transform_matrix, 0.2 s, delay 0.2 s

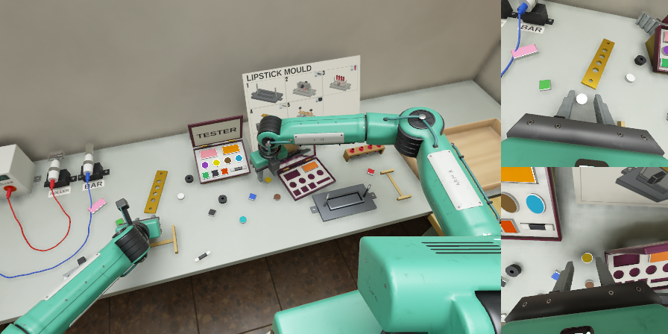R 634 17 41, 0 1 -100, 22 -97 -1, 43. L 570 423 29, 71 -2 -71, -3 -100 0, 38. Base. Camera 56 218 886, 59 -15 -80, -24 -97 0
right matrix: 0.975 0.223 0.002 0.634 0.223 -0.975 0.006 0.017 0.003 -0.006 -1.000 0.041; gripper: 0.043
left matrix: 0.708 -0.030 0.706 0.570 -0.023 -1.000 -0.020 0.423 0.706 -0.002 -0.708 0.029; gripper: 0.038
base: 0.000 0.000 0.000

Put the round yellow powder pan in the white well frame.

right matrix: 0.975 0.223 0.004 0.635 0.223 -0.975 0.009 0.017 0.005 -0.008 -1.000 0.037
left matrix: 0.708 -0.028 0.705 0.570 -0.021 -1.000 -0.019 0.423 0.706 -0.001 -0.709 0.028
